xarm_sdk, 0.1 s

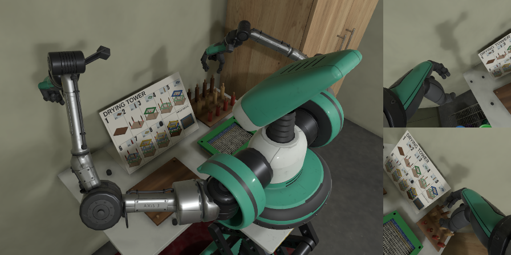R 508 -269 342, 0 1 -100, 93 38 0, 36, tips 15 21 124, 24 72 125, 6 72 125, -10 40 67, -22 39 59. L 471 364 548, 0 1 -100, -100 0 0, 48, tips 15 -16 124, 24 -78 125, 7 -78 125, -10 -40 66, -22 -39 60. Base. Camera -228 598 1139, 49 -50 -71, -70 -71 2
right.set_servo_cartesian([507.9, -269.5, 342.1, 179.9, -0.5, 112.2])
right.set_gripper_position(319)
right.move_thumb(15.1, 20.9, 124.4)
right.move_index(23.6, 71.8, 125.4)
right.move_middle(6.0, 72.0, 125.4)
right.move_ring(-9.7, 40.2, 66.5)
right.move_little(-21.7, 39.2, 59.4)
left.set_servo_cartesian([471.1, 364.3, 547.8, 180.0, 0.4, -89.9])
left.set_gripper_position(421)
left.move_thumb(15.1, -15.7, 124.4)
left.move_index(23.7, -78.1, 125.1)
left.move_middle(6.6, -78.4, 125.3)
left.move_ring(-10.0, -40.1, 66.2)
left.move_little(-21.5, -39.2, 59.8)
base.move(0.0, 0.0, 0.0)

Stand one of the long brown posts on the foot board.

right.set_servo_cartesian([548.3, -274.7, 303.0, 179.6, -0.3, 112.2])
right.set_gripper_position(317)
right.move_thumb(15.2, 20.9, 124.4)
right.move_index(23.6, 71.4, 124.9)
right.move_middle(6.0, 71.4, 124.9)
right.move_ring(-9.8, 40.1, 66.2)
right.move_little(-21.4, 38.9, 60.0)
left.set_servo_cartesian([471.1, 364.5, 547.8, 180.0, 0.4, -89.9])
left.set_gripper_position(424)
left.move_thumb(15.2, -15.5, 124.4)
left.move_index(23.7, -78.5, 125.2)
left.move_middle(6.8, -78.2, 125.4)
left.move_ring(-10.0, -40.2, 65.8)
left.move_little(-21.3, -39.3, 59.7)
base.move(0.1, -0.1, 0.0)
